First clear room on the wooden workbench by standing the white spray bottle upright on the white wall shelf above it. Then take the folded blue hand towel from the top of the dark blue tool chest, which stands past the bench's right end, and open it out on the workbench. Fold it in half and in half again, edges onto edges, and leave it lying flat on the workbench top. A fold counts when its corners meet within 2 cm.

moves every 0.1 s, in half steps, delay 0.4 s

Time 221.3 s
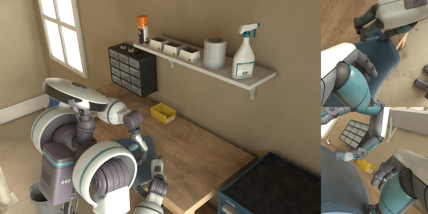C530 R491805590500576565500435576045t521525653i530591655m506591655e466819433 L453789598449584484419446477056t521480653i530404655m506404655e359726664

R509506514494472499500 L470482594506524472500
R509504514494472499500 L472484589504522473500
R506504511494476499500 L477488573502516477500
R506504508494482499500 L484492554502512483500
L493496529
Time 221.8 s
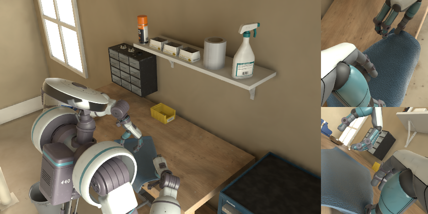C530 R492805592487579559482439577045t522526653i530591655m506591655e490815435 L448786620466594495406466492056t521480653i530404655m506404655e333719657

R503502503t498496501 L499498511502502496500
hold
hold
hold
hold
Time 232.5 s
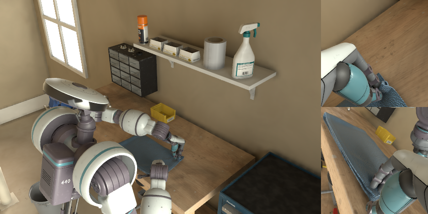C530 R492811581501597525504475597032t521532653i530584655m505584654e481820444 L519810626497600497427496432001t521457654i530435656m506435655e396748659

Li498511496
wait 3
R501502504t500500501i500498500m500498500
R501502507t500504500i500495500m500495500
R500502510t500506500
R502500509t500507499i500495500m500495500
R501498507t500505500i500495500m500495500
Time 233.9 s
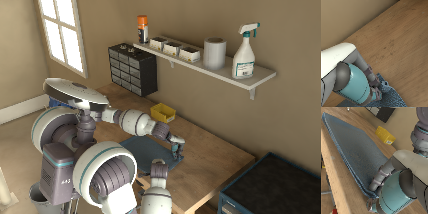C530 R492810583501597525504475597016t522539653i530576655m506576654e481820447 L519810626497600497427496432000t521457655i530436655m506436654e396748659

R501500504t500505500i500495500m500495500
R500500503t500506500i500494500m500495500
Rt500507500i500493500m500495500
Rt500504499i500492499m500494500
Ri500492498m500494499
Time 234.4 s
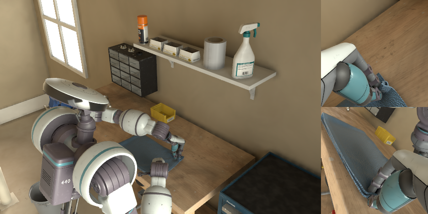C530 R492810584501597525504475597005t521545654i530570655m506570655e482820448 L519810626497600497427496432000t521457655i530436655m506436654e396748659

Rt500509498m500498499
Rt501515496i499492497m500497498
Rt501520494i499489496m500496497
Rt501520494i499487495
hold
R501502502
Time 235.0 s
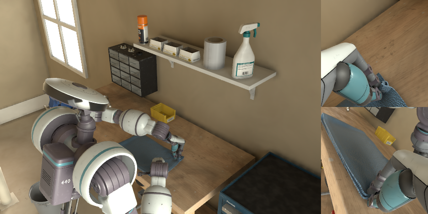C530 R492810584501597525504475597000t521545655i530566656m506565655e482820449 L519810626497600497427496432000t521457655i530436655m506436654e396748659

hold
R501498502 L501498502
R501494502e495502507 L500494503
R500488503 L500488503
R498484501 L498486501
R498482501 L498482501
R500484500 L500482500
R500486503 L500484500
R501490502 L500490500
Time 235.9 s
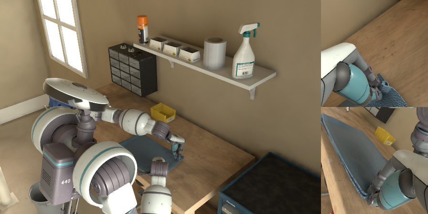C530 R492808585501597525504475597000t521546655i530566656m506565655e481821450 L519808626497600497427496432000t521457655i530436655m506436654e396747660

R500494500
R500498500
hold
hold
R500494503 L498494504
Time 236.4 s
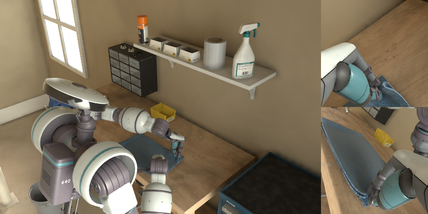C530 R492805585501597525504475597000t521546655i530566656m506565655e483821452 L519805626497600498427496432000t521457655i530436655m506436654e396746660

R498488507 L497488505
R496480511 L495480509e492482506
R493476513 L493476511e491480508
R493470513 L494470515e488480507
R493472513 L494472515e489484506
R497478515 L497478515
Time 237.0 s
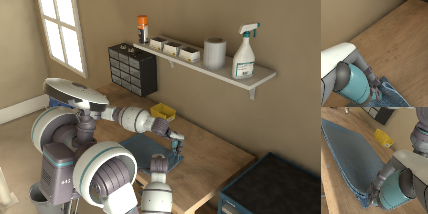C530 R492803586501597525504475597000t521546655i530566656m506565655e484821455 L518803627497600498427496432000t521457655i530436655m506436654e395744661

R500488516 L501488514
R506502513 L507504515
R508516509 L510514512
R507526505 L508526507
R504530499 L506528501502500499500
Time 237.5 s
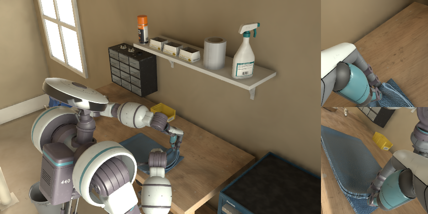C530 R490797590501597525504475597000t521546655i530566656m506565655e486821463 L517797631497600497427496432000t521457655i530436655m506436654e393740662

R502530496 L503532497
R501532494 L505532496
R502532496 L505534496
R502532496 L505532496e503510497
R503526497 L503526497
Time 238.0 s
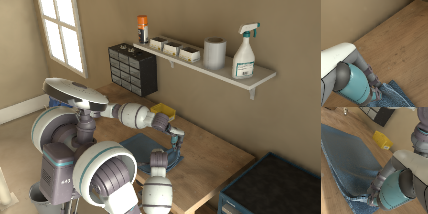C530 R492802591501597525504475597000t521546655i530566656m506565655e484821460 L519802633497600498427496432000t521457655i530436655m506436654e394743661

R502518496 L502518499
R500512497 L502510499
hold
hold
hold
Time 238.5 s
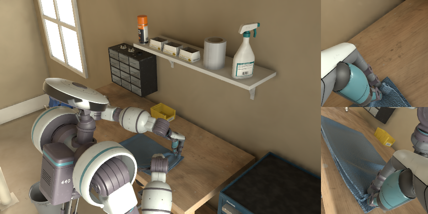C530 R492809590501597525504475597000t521546655i530566656m506565655e482821455 L520809632497600498427496432000t521457655i530436655m506436654e395746660

Lt501485496i500507498m500499500
L501502502t501502499i501487503m500484502
L503502503t500522499i500474501m500474501
L505500506t500529499i500467499m500471500
L507500505t500529498i499473496m500482499
L505498503t501520498i500485498m500487500
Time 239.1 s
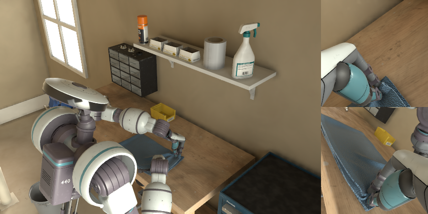C530 R492809590501597525504475597000t521546655i530567656m506565655e482821454 L520810632497600498427497432003t521456654i530434656m506432654e395746660

R500502500 L504500505t501513498i500495499m500493500
L504498505
L505500506t500503500
L505498506t500499500
R499502498504500499500 L504494505t500493501
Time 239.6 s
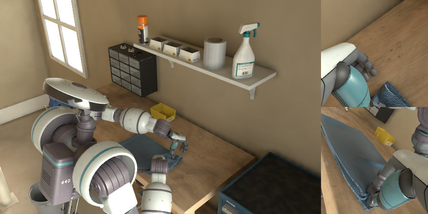C530 R492809590501597525504475597000t521546655i530567656m506565655e482821454 L521810633497600498427497432068t522489652i530399655m506402655e395747660

R500502497512500498500 L504484505t500492501
R499504496522500498500 L501470504
R498504494528500500500e462496433 L499458506
R498506491533500499500 L492456506500504500500
R499506493536500500500 L480460511500510500500e474470513
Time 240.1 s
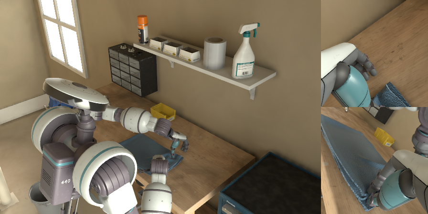C530 R492809590501596528504472596000t522546655i530567656m506565655e481821452 L522808634497600498427497432068t522488653i530399654m506399655e396746660

R499506493536500500500 L459472516499520498500e440468515
R499506496533500499500 L438484522499530498500
R499504496527500499500 L422494524499536498500t499499500
R499504498519500498500 L418498525499538498500
R500504500510500500500 L416498524499540498500
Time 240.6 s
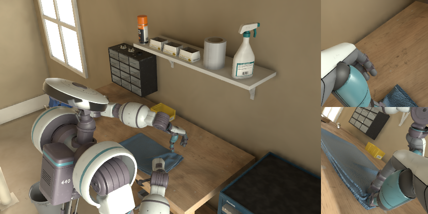C530 R492809589502585553504447585000t521547655i530567656m506565655e473819435 L519799636498600498422497437066t522485653i530399654m506399655e390740662

L418498525499540498500
L418496525499540498500e396458492
L418498525499540498500e400456488
L418496525499540498500
R500502500 L416498524499538498500
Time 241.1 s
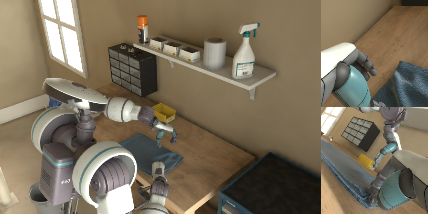C530 R492809589502577564503436577000t521547655i530567656m506565655e473816427 L499797642499600499406498466065t521485653i530399654m506399655e363733663

L418498525499538498500
L418498525499540498500
L418498525499540498500
L419498524499540498500
L419498524499540498500
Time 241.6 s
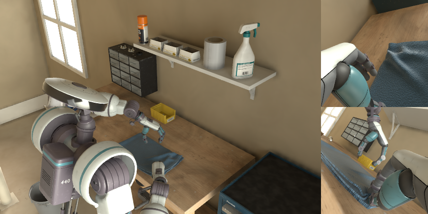C530 R492809589502577564503436577000t521547655i530567656m506565655e473816427 L480796648500600500400500496065t521484653i530399654m506399655e344725661

L418498525498540501500
L416498524498538501500
L418498525498538501500
L419502524500538500500
L424508523500538500500
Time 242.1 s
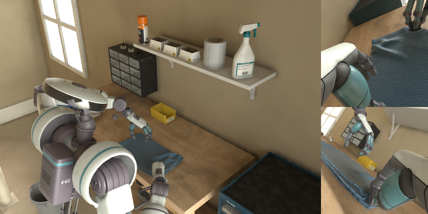C530 R492809589502577564503436577000t521547655i530567656m506565655e473816427 L458795654503600499406503534065t521484653i530399654m506399655e324718653

L434524520498534501500
L447540520498528501500
L459550516498522501500
L466550512500516503500
L479544509500510503500
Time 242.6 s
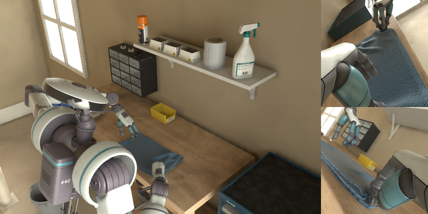C530 R492809589502577564503436577000t521547655i530567656m506565655e473816427 L439796660504600499421504562065t521484653i530399654m506399655e316715649

L491538505
L500530500
L500520500
L500510500
hold
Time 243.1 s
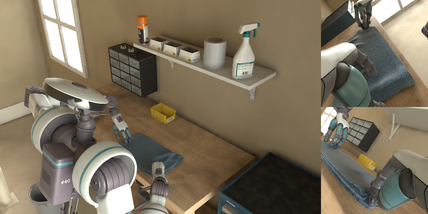C530 R492809589502577564503436577000t521547655i530567656m506565655e473816427 L432806663503600497430504571065t521484653i530399654m506399655e317717649

hold
hold
L503502497t500496500i500504500m500503500e503494503
R501504502 L503502495t500495500i500505500m500505500
L506502495i500505500m500505500
L505502496t500496500i500505500m500505500
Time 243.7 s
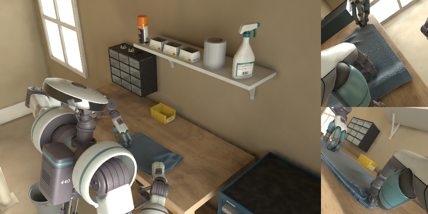C530 R492809589502577564503436577000t521547655i530567656m506565655e472816427 L432810663503600497430504571065t521484653i530399654m506399654e318718649

L506502495t500497500i500505500m500505500
L505502496t500497500i500504500m500505500
L505502496t500497500i500504500m500505500
L505502496t500496500i500504500m500505500
L505500496i500504500m500505500
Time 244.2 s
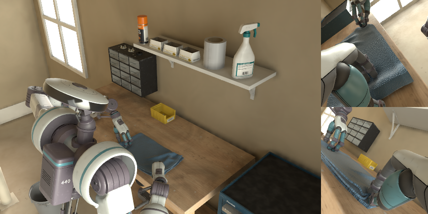C530 R492810589502577564503436577000t521547655i530567656m506565655e473816427 L433810662503600497429504571054t521480653i530405654m506405654e318718650

L505502496t500496500i500504500m500505500
L505502496t500496500i500504500m500505500
L506502495i500504500m500505500
L506502495t500496500i500504500m500505500
L505502496t500496500i500504500m500505500
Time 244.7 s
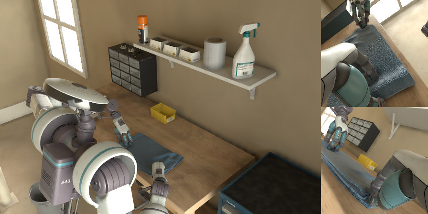C530 R492810589502577564503436577000t521547655i530567656m506565655e473816427 L434810661503600497429504571043t521475653i530411654m506412654e319718650

L505502496t500496500i500503500m500505500
L505502496t500496500i500503500m500505500
L505502496t500496500i500503500m500505500
L505502496t500495500i500503501m500505500
L505502496t500495500i500503501m500505500
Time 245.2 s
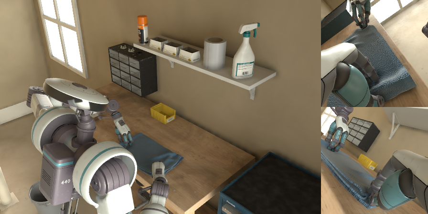C530 R492810589502577564503436577000t521547655i530567656m506565655e473816427 L435810659503600497429504571030t522469653i530418654m506419655e319718650

L505502496t500495500i500504500m500506500
Lt500495500i500506500m500506500
Lt500494500i500506500m500506500
Lt500493500i500506500m500507500
Lt501498499i500507499m500507499
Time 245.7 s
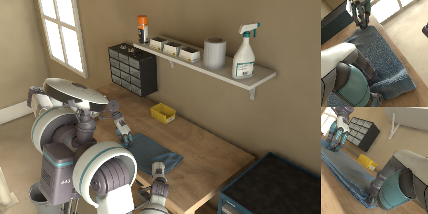C530 R492810589502577564503436577000t521547655i530567656m506565655e473816427 L436810658502600498430503571020t521465653i529423655m506425655e320718651

Li500507499m500508498
Li500507499m501503498
L501500502i500506500
L500494503i500506499
L497492505t501494499i500503498m500503499
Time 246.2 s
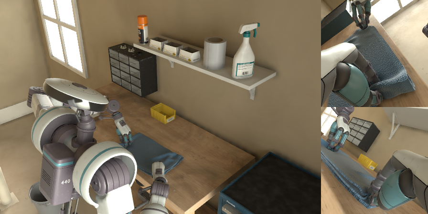C530 R492810589502577564503436577000t521547655i530567656m506565655e473816427 L437810658502600498430503571011t520463654i529431655m505433656e320718651

L492494509t501488498i500505498m500505499
L489496512t501483496i500506497m500506498
L489498512t501483496i500507497m500506498
L489500512t501483496i500508497m500506498
L490502510
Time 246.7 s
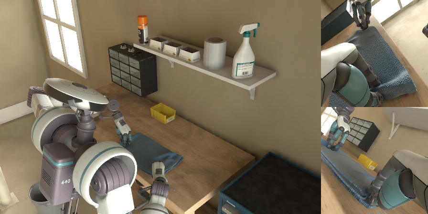C530 R492810589502577564503436577000t521547655i530567656m506565655e473816427 L436809658502600498429503571009t521465654i529437655m506434655e320718651

L493502508
Lt501482496i499508497m501506498
hold
hold
Li499509497
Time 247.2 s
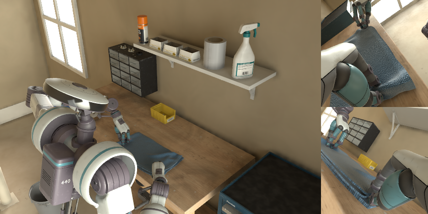C530 R492810589502577564503436577000t521547655i530567656m506565655e473816427 L434808661503600497429504571005t521463654i530438655m505437655e318717650

Lm500506497
Lt501481496
R500502503497500500500 Lt501482495
R499498506482500499500 Li500511496
R500496510467500501500 L500500503t502482495
R502494512460500501500i499486495 Li499511496
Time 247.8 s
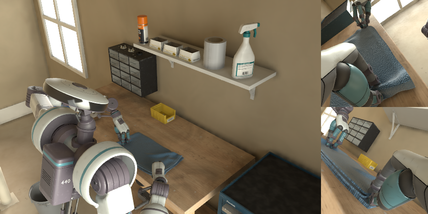C530 R492810589502577564503436577000t521547655i530567656m506565655e473816427 L434808661502600498429503571005t521462654i530437655m505437656e318717650

R500496510460500501500e523518589
R501498507459500500500
R501498507460500501500
R502498506463500502500
R501498507470500501500 L500502500
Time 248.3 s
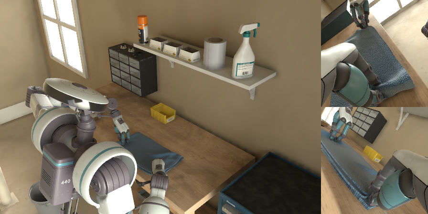C530 R492809590502588547503453588000t521547655i530567656m506565655e475820442 L434808662502600497429504571005t521462654i530436655m505437656e318717650

R500500503482500499500
R500500500
hold
hold
hold
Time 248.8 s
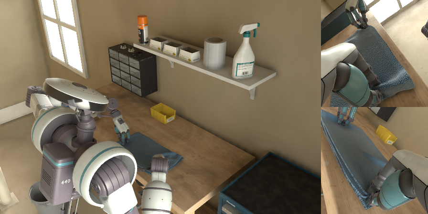C530 R492809590501598520504479598000t521547654i530567656m506565655e483821458 L434808662502600497429503571005t521462654i530436655m505437656e318717650

R500502497t501513495i500490496m500498498 L498500504t501486496i500507498m501502498
R499502493t501500498i500503499m500508500 L495500504t501500499i500490501m500486500
R500502490497500500500t500486499i500516500m500514499 L494500505t500514499i500475501m500477500
R500502490496500501500t500483499i499518500m501514499 L494500505t500518499i500471500m500474499
R499502493493500501500t500483500i499518499m501517501 L495500507t500517499i500473497m501483499
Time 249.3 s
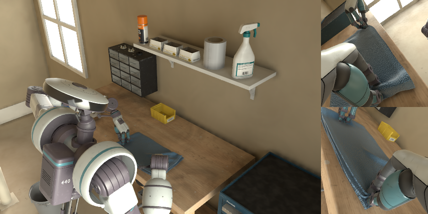C530 R492809590501598517504483598000t521547654i530567656m506565655e484821460 L434808662502600497429504571005t521462654i530436655m505437656e318717650

R501502494493500501500t500492500i500512498m500511501 L497500505t500508500i500484497m501488499
R500500497494500499500i500508498 L497500505i500495499
R499500496494500499500 L494500505m500496500
R499500496493500501500i500498500 L494500505
R501500494i500495501 L495500507i500501500
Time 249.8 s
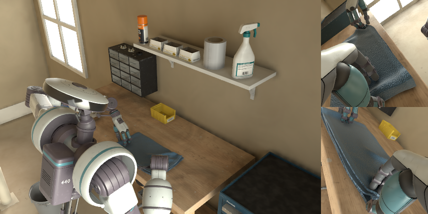C530 R492810588501599515504485599031t521532653i530584655m506582654e485821460 L432808663502600497429504571048t521478653i530409656m506410655e318717650

R501500494496500501500 L492500509
R499500493m500499501 L487500513
R499500496i500498500 L486498514
R501502494i500498500m500499500 L487498516
R500502497i500498500 L487498516
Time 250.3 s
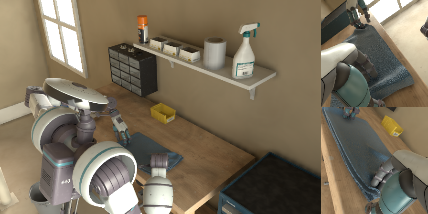C530 R492810586500600510504490599039t521529653i530588654m506588654e486821462 L431808664503600497429504571056t521480653i530404655m506404654e317717649

Rm500499500 L487498516
Ri500498500 L486498514
R500500500 L486496514
R500492497504500499500 L484484515
R499482496512500498500 L484466518
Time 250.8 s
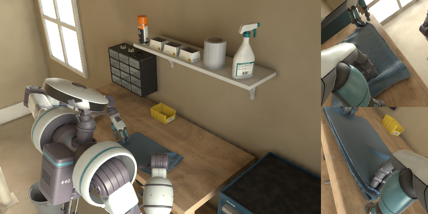C530 R492810585500600509504491600037t521529653i530586655m506587655e486821461 L428808668503600497429504571056t521480653i530404654m506404654e316716648

R501466492520500499500 L481442521
R500456487523500500500i501500500 L479426519
R501454482526500500500i500501500 L484428515
R498460478526500500500e472500443 L489444512
R500476484518500501500 L495470507
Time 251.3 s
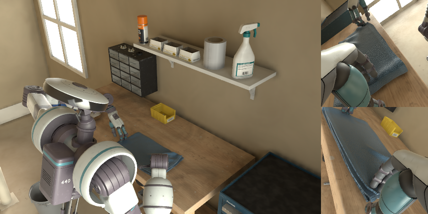C530 R492808585501599512504488599036t521529653i530585655m506586655e486821459 L424804672503600497429504571056t521480653i530404654m506403654e314715647

R499490493
hold
R501502502 L501502502
hold
hold
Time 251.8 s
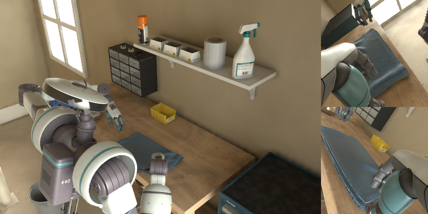C530 R492798582501595532504468595037t521529653i530586655m506586655e481820449 L421789675503600498429504571056t521480653i530404654m506403654e310711645

R507496518496498498500t500499500i500502500m500502500
R516492539490496500500t500496500i500505500m500505500
R528486567482492499500t500492500i500508500m500508500
R535484582477490500500t500490500i500510500m500510500
R540478591476488499500t500490500i500510500m500509500
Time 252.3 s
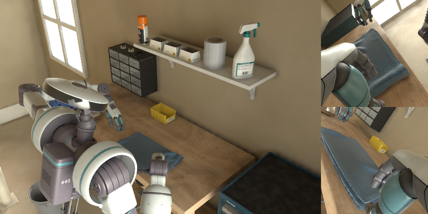C530 R492798582501595532504468595037t521529653i530586655m506586655e481820448 L421789675502600497430504571056t521480653i530404654m506403654e310711645

R540480591474488500500
R537490591473490499500i500503500
R535504590473494499500t500499500e576440610
R532518590475496497500e589428588
R534526586476498496500e583426577
